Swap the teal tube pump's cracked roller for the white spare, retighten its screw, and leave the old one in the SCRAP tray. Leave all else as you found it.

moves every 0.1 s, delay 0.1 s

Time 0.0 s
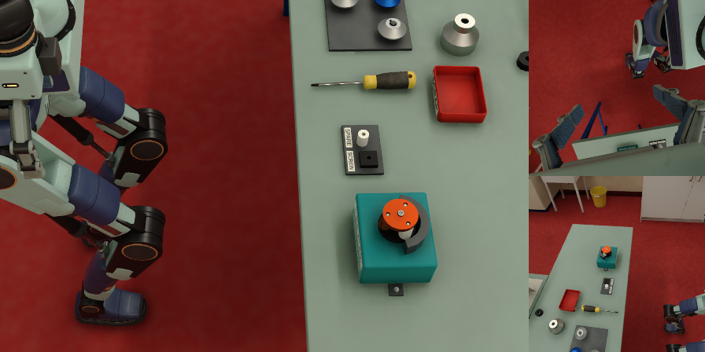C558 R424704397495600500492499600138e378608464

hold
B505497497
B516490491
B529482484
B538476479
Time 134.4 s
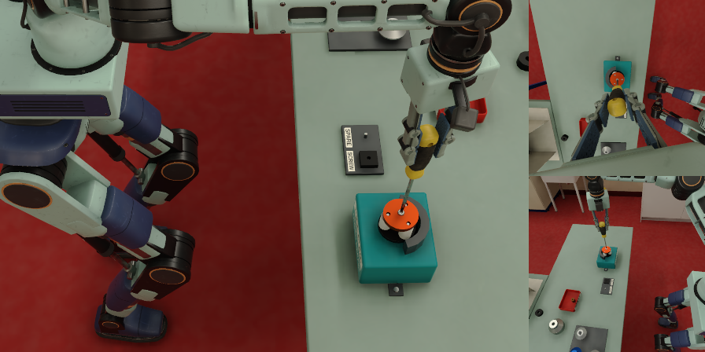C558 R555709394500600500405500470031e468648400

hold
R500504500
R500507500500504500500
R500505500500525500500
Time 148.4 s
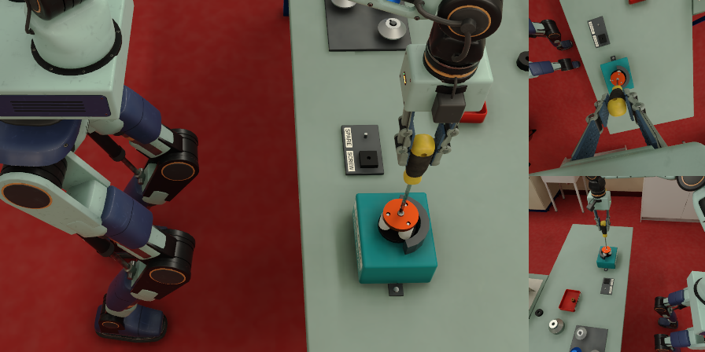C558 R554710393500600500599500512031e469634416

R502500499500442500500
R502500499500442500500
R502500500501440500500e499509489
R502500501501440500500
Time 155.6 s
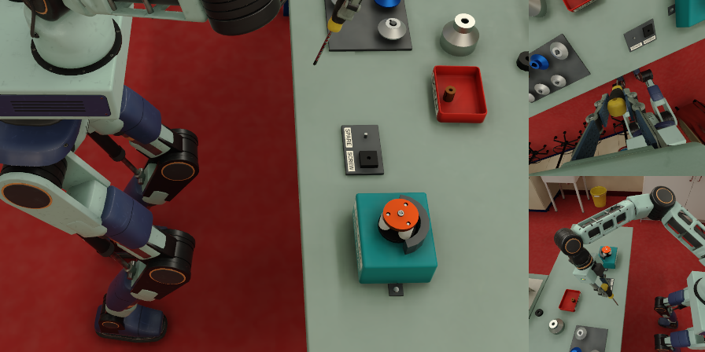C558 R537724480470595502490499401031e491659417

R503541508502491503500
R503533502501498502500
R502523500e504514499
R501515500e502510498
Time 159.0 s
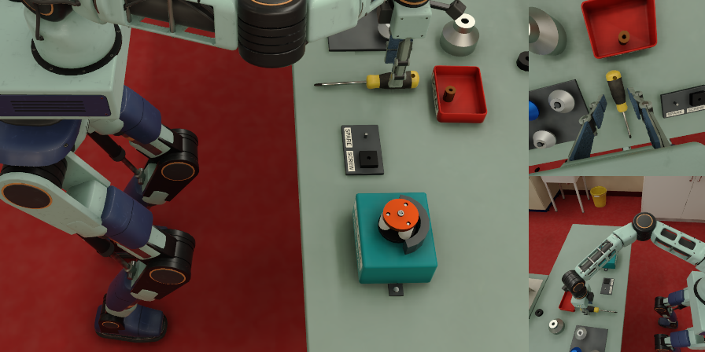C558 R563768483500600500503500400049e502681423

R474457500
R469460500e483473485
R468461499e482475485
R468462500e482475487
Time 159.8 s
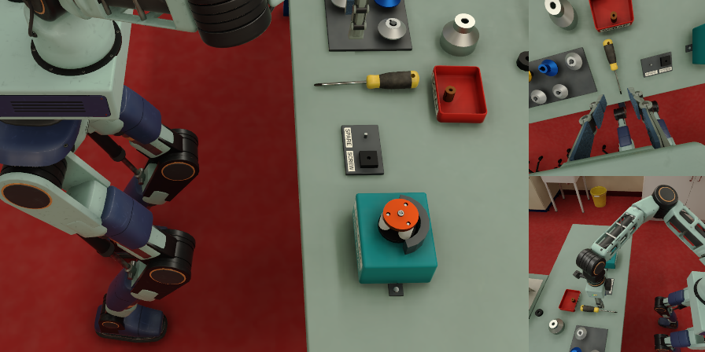C558 R540736483501600500502500400049e488659412

hold
R500500501
hold
hold
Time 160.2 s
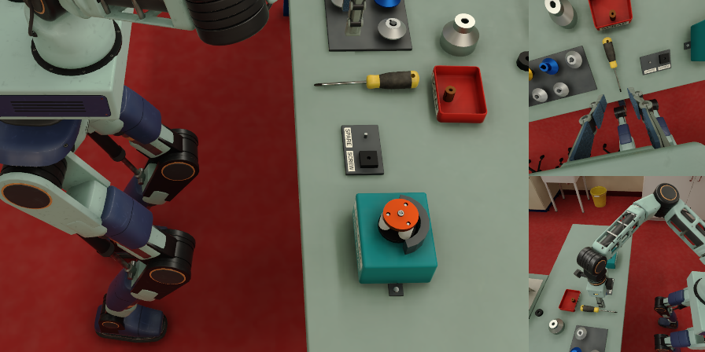C558 R539735483500600500502500400049e488658412

hold
hold
hold
hold
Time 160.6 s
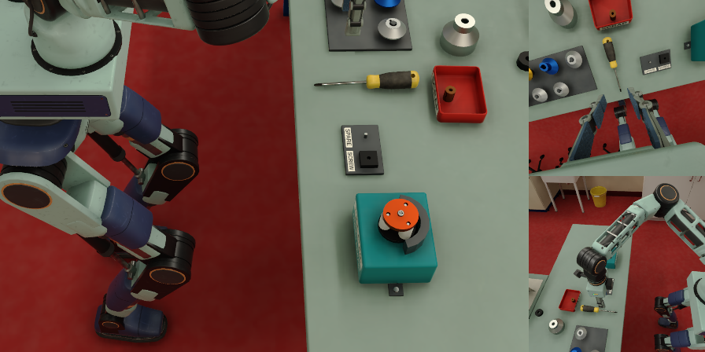C558 R539735483500600500502500400049e488658412

hold
hold
hold
hold
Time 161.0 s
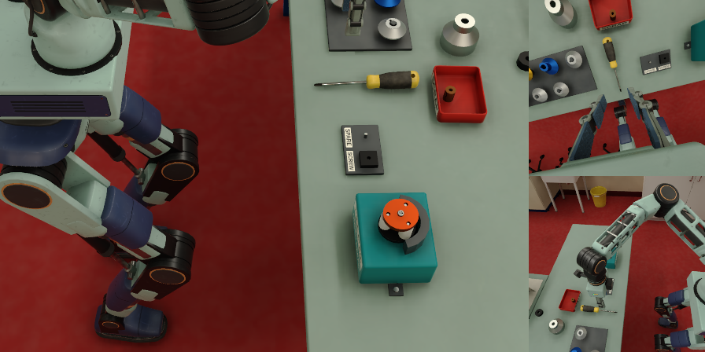C558 R539735483500600500502500400049e488658412

done
